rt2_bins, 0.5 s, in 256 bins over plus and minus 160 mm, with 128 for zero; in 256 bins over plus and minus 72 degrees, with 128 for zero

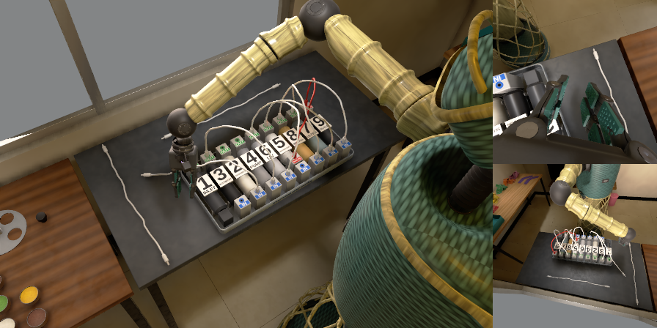R 693 58 181, -23 34 -91, 83 56 0, 33. Base. Camera 138 497 1295, 34 -47 -82, -80 -61 2

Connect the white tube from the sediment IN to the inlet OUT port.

0 200 130 129 152 143 70 172 128 128 128
